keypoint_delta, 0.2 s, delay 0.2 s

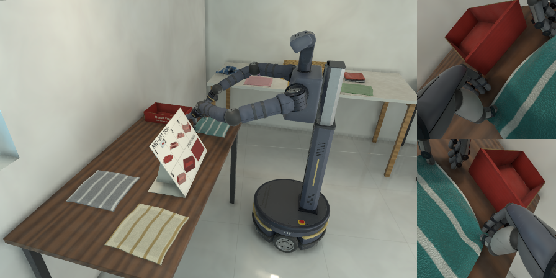R -48 907 1891, 3 100 0, -100 3 -8, 0, tips 16 44 121, 20 59 126, 4 55 124, -12 51 122, -27 53 109. L -134 904 1720, -5 100 4, 78 6 -63, 32, tips 15 -23 124, 21 -70 126, 4 -70 125, -13 -71 122, -27 -72 109. Base. Camera 1703, -1 50 87, 100 1 0

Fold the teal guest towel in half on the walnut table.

R499502501501501499501501499t502519491i500483493m501494497r500500500l500501500 L496491501504501497497501503t500500500i500498500m500498500r500498500l500498500
